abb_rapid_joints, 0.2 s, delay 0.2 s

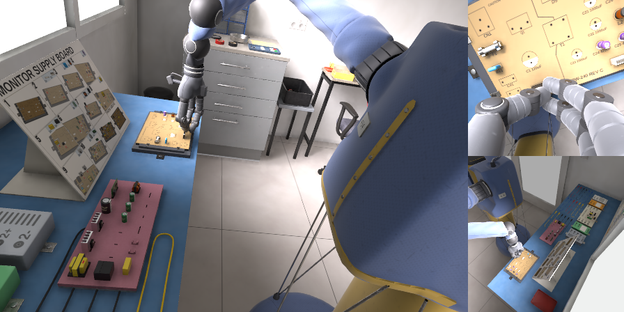R joints 125 51 -128 128 -68 10 -91, 600 -293 59, 2 3 -100, -28 -96 -3, 0, tips 0 -5 174, 15 5 177, -15 5 177. Torso joints 578. Camera 427 577 531, 0 -84 -53, -98 -11 17
MoveAbsJ [124.9,50.8,-128.3,128.4,-67.6,10.0,-91.0], vmax, fine, tool0;
g_MoveTo 0.0;
Set_thumb [0.0,-4.9,173.6];
Set_index [15.2,4.8,177.1];
Set_middle [-15.2,4.8,177.1];
Set_torso [577.6];

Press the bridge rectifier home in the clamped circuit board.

MoveAbsJ [125.1,50.7,-128.0,128.4,-68.2,10.5,-90.8], vmax, fine, tool0;
Set_thumb [0.0,-8.4,174.9];
Set_index [15.2,5.4,176.9];
Set_middle [-15.2,5.5,176.9];
